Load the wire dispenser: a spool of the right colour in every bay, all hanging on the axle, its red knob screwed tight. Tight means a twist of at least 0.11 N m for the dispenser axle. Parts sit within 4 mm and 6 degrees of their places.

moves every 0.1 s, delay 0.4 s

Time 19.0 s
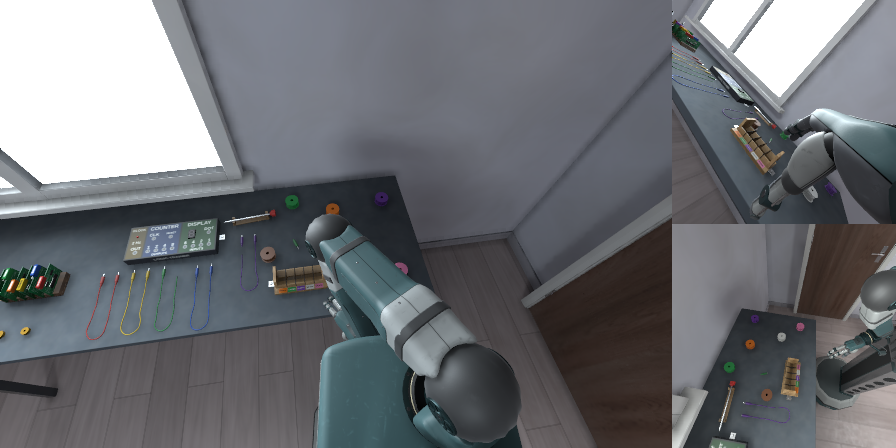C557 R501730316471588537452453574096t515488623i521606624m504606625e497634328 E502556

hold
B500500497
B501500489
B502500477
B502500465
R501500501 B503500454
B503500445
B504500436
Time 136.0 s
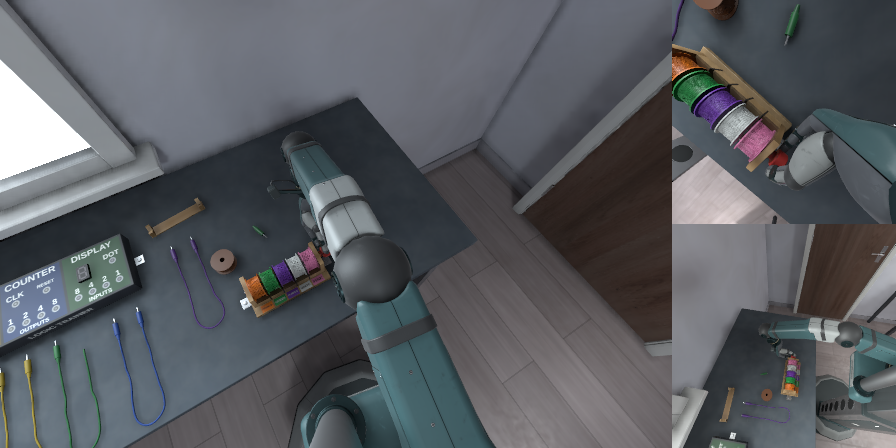C563 R493671318542533415479594526014t517526624i515567625m506544563e512597279 E572563

R500500500501500500500m500501506
R500499499505500502500m500501504
R500498499511499505500m500500502
R501495498521499509500m500500501
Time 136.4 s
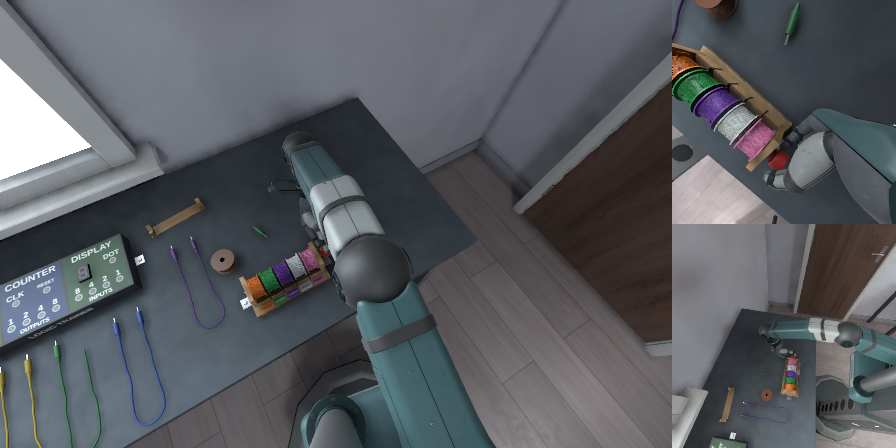C563 R493671318542533415479594526022t516521624i515573625m506543570e512597279 E572563

R501494497530498512500m500500501
R502493495538499515500
R502494493542499517500
R503495492544500517500
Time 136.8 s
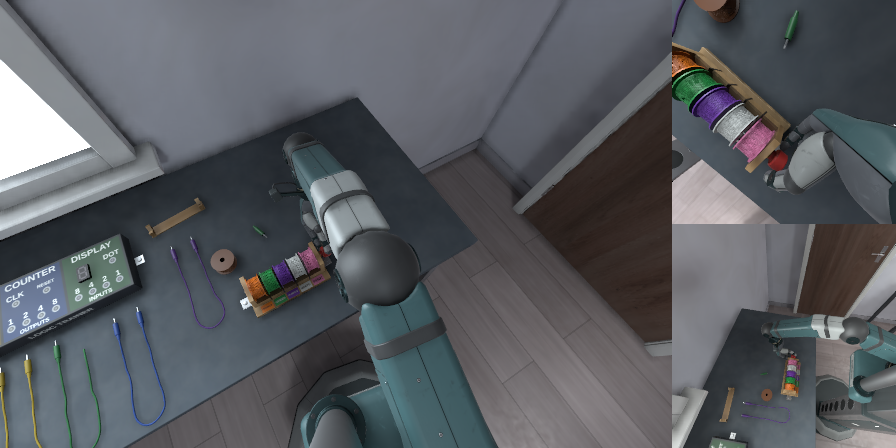C563 R493672318540548422473588540022t516521624i515573625m507543573e514582275 E572563

R503497492543501517500
R503499492542503518500
R503500493541503518500
R503501493539503518500
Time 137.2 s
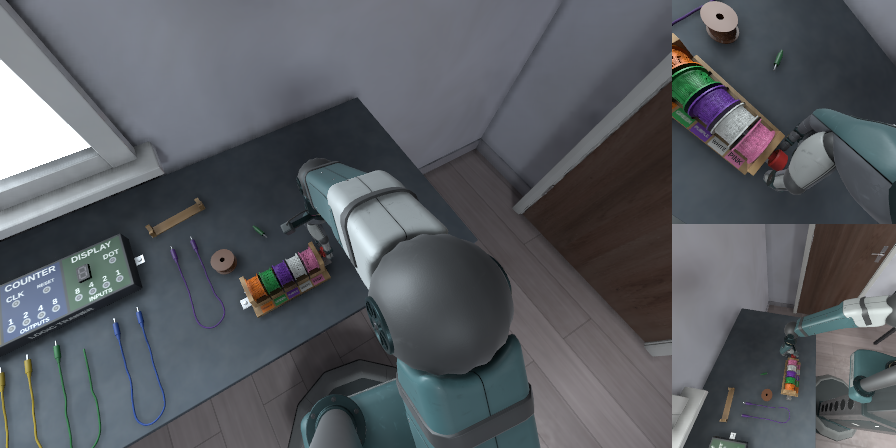C563 R493671318525589462456545578022t516521624i515573625m507543574e521552257 E572563

R503503493538503518500
R503504494537503519500
R503505494536503519500t499509500i500491500
R503506495534502519500t500504500i501496500
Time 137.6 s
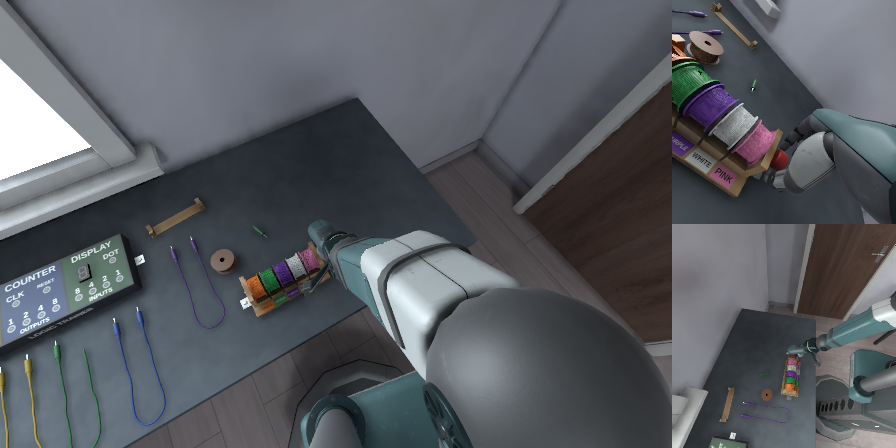C563 R494670317499598517456484588022t516521624i515573625m507543574e525544248 E572563

R502507496530501516500t499501500i500498500
R501506498520501511500t500498500i500495500
R501504499511500506500t500499500i500495500
R501503499505500503500i500495500
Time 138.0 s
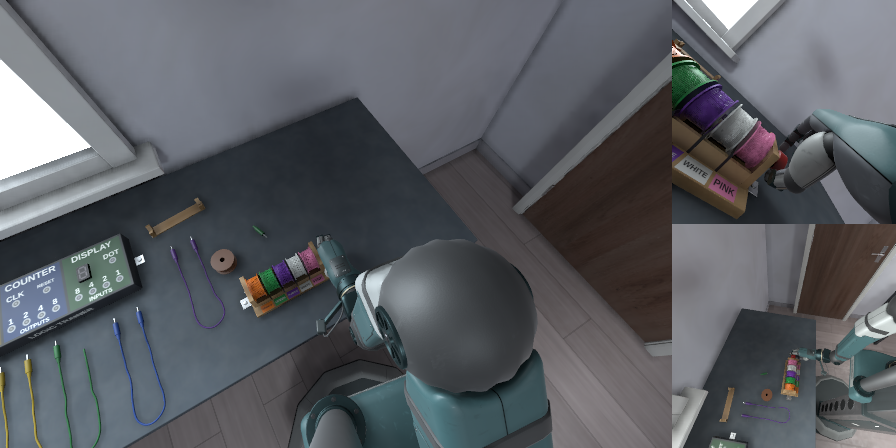C563 R494670316477575562470434569016t515525624i515568625m507543574e518561264 E572563

R500502500500500500500t501508499i501493498m500500499
R500501501495500497500t501517496i502484495m500500497
R499499502487500492500t502525493i504476491
R498498503477499487500t502522493m500500497
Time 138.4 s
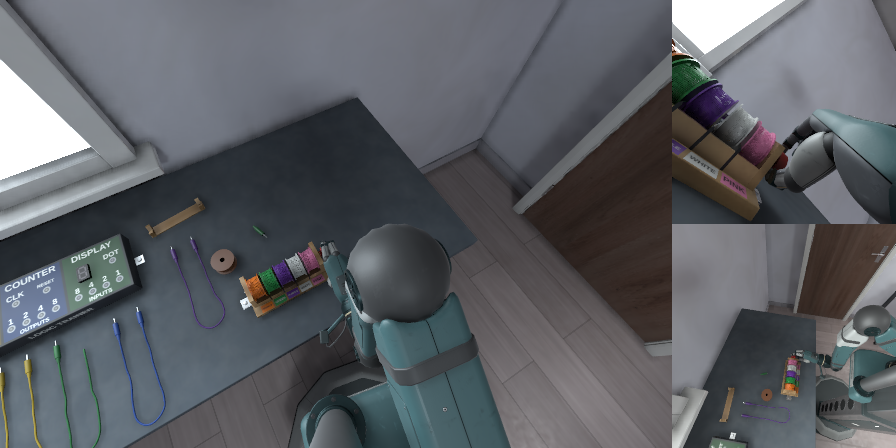C563 R494671316470558576479419554016t515523624i515566626m507543574e515575273 E572563

R498496505468499483500t502522493i504476491m500500497
R497497505464498481500m500500497
R497497506463497481500m500500497
R497499506463497481500m500500497
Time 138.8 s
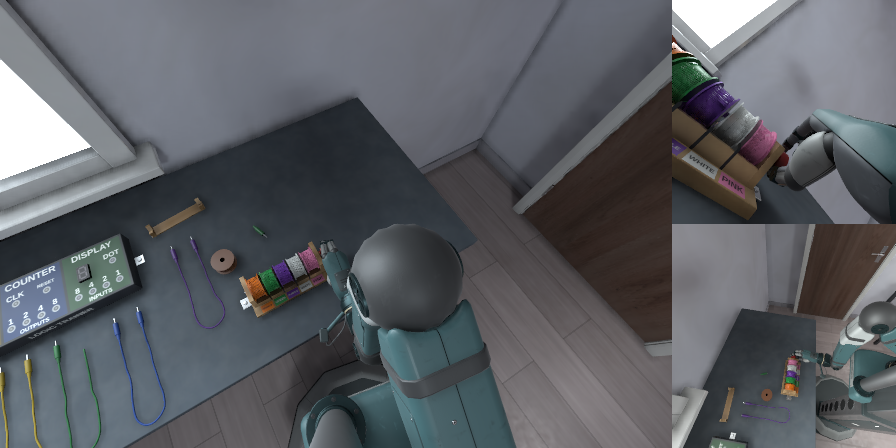C563 R494671317475569568473428564011t515528624i515564625m507543571e517570270 E572563

R497500507462497482500
R497500507460497482500t502523492m500500497
R497502507458498482500
R497503507456498482500
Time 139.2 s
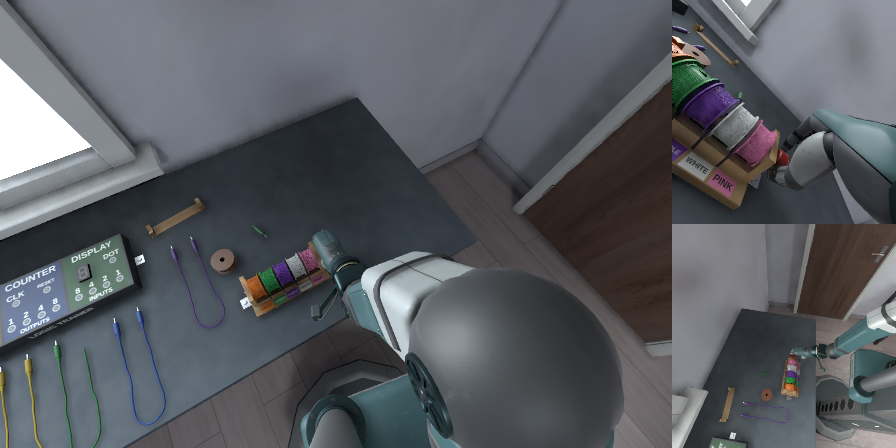C563 R494671318498598520456482588011t515528624i515564625m507544567e524545249 E572563

R497504506456499483500m500501498
R498505505457500483500
R498505505460501484500
R498506504464501485500
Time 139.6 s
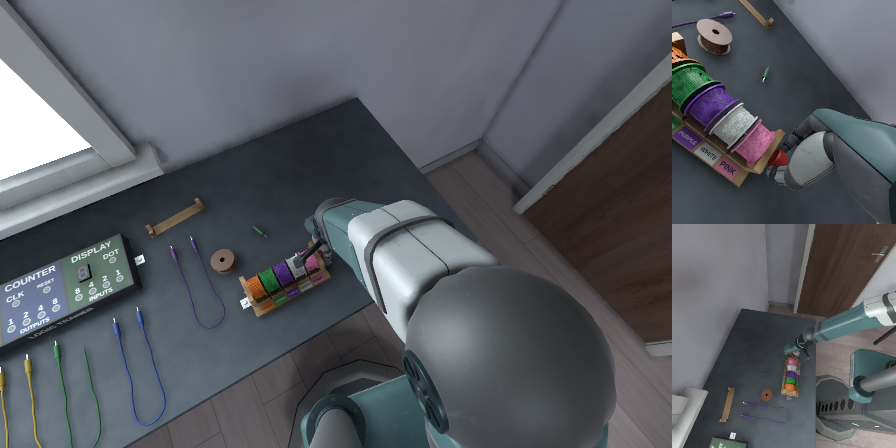C563 R494671318524590463456544579011t517528624i515563625m507544565e521551256 E572563

R499505502473501489500
R500503501483501493500t499521493i504477491
R500501500491501496500t499510498i502489497
Rt500499500i501500500
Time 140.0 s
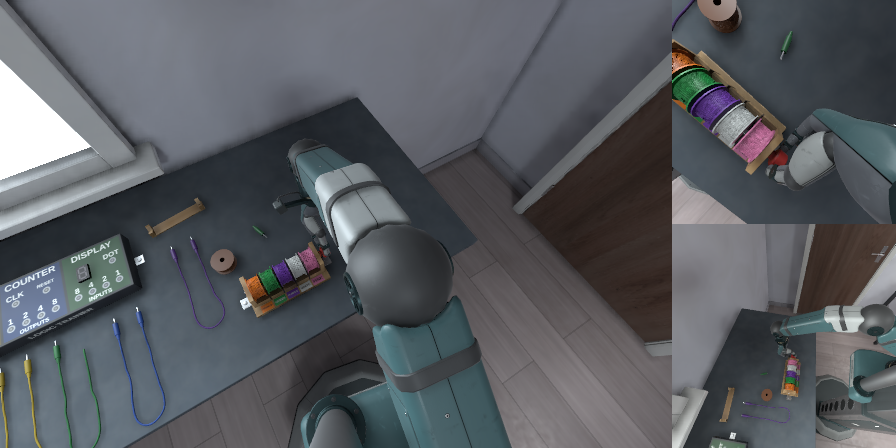C563 R493671318540550423472587541011t517528624i515564625m507545563e514581274 E572563

R500500500501500501500t500497500i500502500
R501499499507499503500t500495500i500503500
R502498498516499507500t500493500i500507500m500499503
R502496497526499511500t499495500m500500506
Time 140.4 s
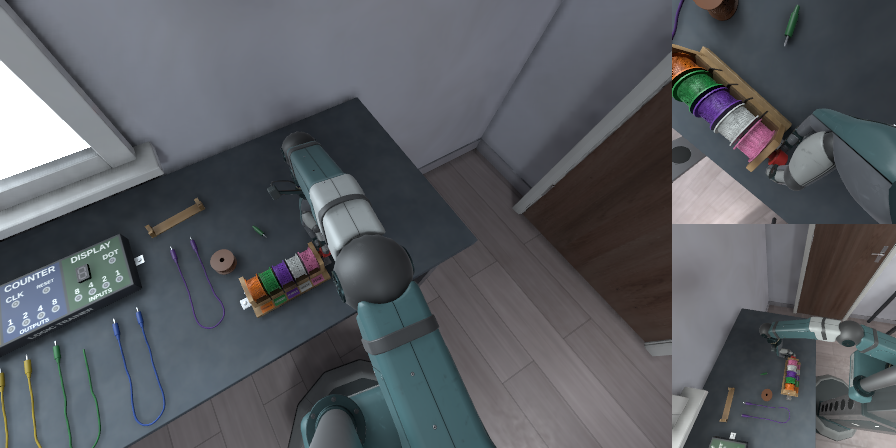C563 R493671318542533415479594527012t517528624i515566626m507545563e512596279 E572563

R502494496535499514500i500504500m500500506
R502493494541499516500m499500506
R503494493544499517500m499499505
R503496492544501517500m500499504
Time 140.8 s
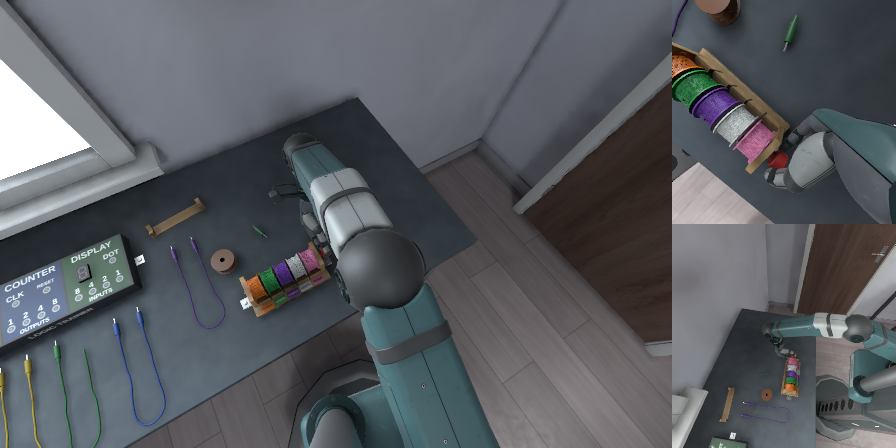C563 R493672318539554425471584545022t516521624i515572626m507544566e514577273 E572563

R503498492543502518500m500500502
R503500492541503518500m500500502
R503501492540503518500
R503502493539503518500
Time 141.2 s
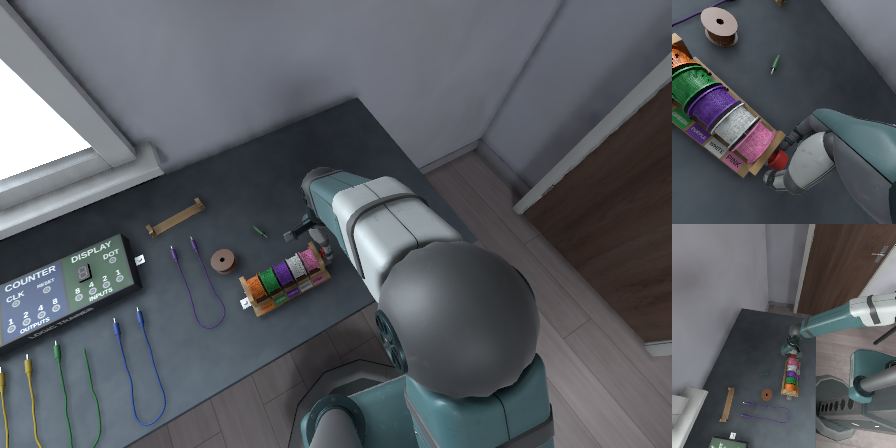C563 R493671318521593470455536582023t516520624i515573626m506543573e522549254 E572563

R503504494537503518500
R503505494536503518500t499504501i500494500
R503506495535502519500t499511501i500487500
R502506495533502518500t499511500i500487500
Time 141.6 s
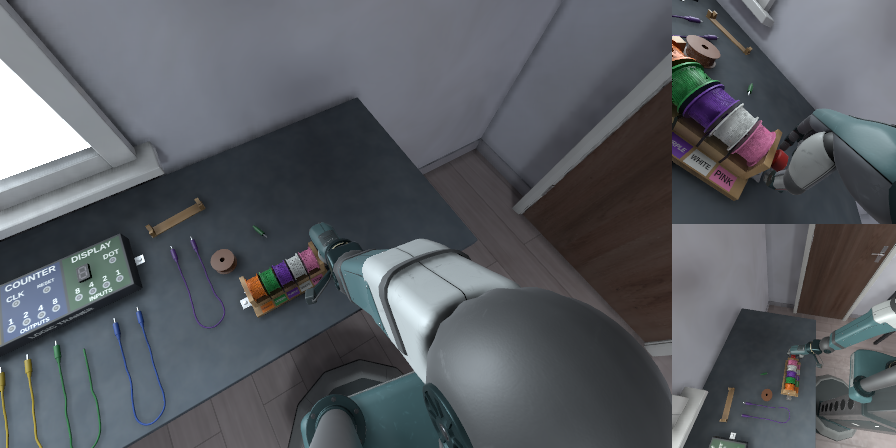C563 R494670317495597525457475587023t516520624i515573626m506543574e524545249 E572563

R502506496524501514500i500493500
R501505498514500508500t501506498i501494498
R500504500507500504500t502514496i503485495m500500498
Rt503523492i504476490m500500497
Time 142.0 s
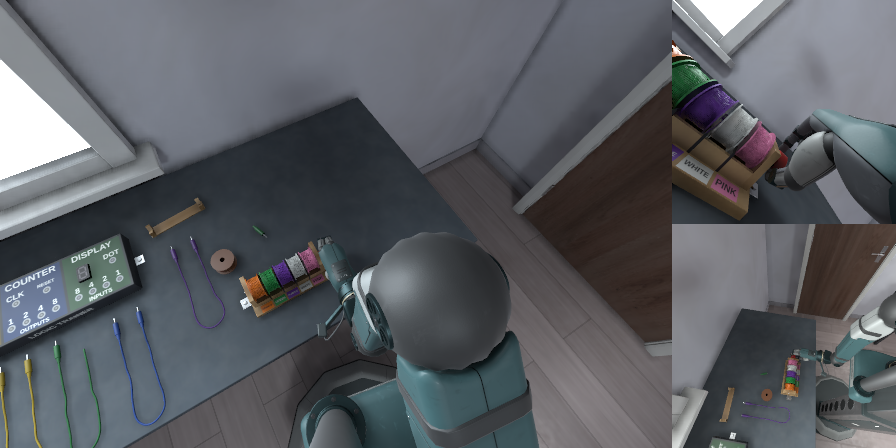C563 R494670316475570567473429564013t515526625i515565626m506543574e517565267 E572563

Rt503525491i504474489
R500501500m500500497
Rm500500497
Rt504524492m500500497
